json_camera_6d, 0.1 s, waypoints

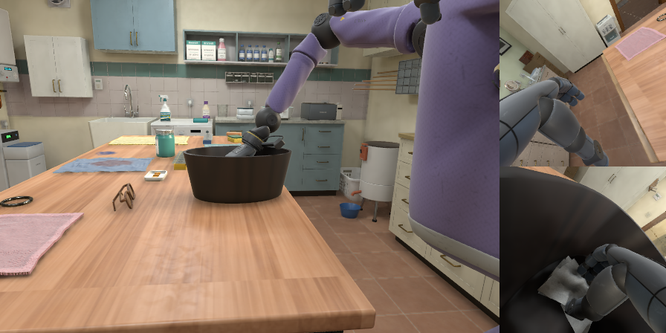R -38 55 836, -4 97 24, -91 7 -42, 45, tips 17 10 106, 26 70 107, 7 70 107. L 128 -146 279, -1 97 23, 92 -8 39, 83, tips 17 11 104, 26 -92 107, 7 -92 107. Camera 274, 2 -97 -23
{"right": {"position": [-0.038, 0.055, 0.836], "rotation": [0.423, 0.234, -0.875, -0.905, 0.070, -0.419], "gripper": 0.045, "thumb": [0.017, 0.010, 0.106], "index": [0.026, 0.070, 0.107], "middle": [0.007, 0.070, 0.107]}, "left": {"position": [0.128, -0.146, 0.279], "rotation": [-0.396, -0.216, 0.892, 0.918, -0.078, 0.389], "gripper": 0.083, "thumb": [0.017, 0.011, 0.104], "index": [0.026, -0.092, 0.107], "middle": [0.007, -0.092, 0.107]}}

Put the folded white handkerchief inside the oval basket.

{"right": {"position": [-0.038, 0.043, 0.833], "rotation": [0.423, 0.234, -0.875, -0.905, 0.070, -0.419], "gripper": 0.045, "thumb": [0.017, 0.010, 0.106], "index": [0.026, 0.071, 0.107], "middle": [0.007, 0.070, 0.107]}, "left": {"position": [0.128, -0.147, 0.279], "rotation": [-0.396, -0.217, 0.892, 0.918, -0.077, 0.389], "gripper": 0.083, "thumb": [0.017, 0.011, 0.104], "index": [0.026, -0.092, 0.107], "middle": [0.007, -0.092, 0.107]}}
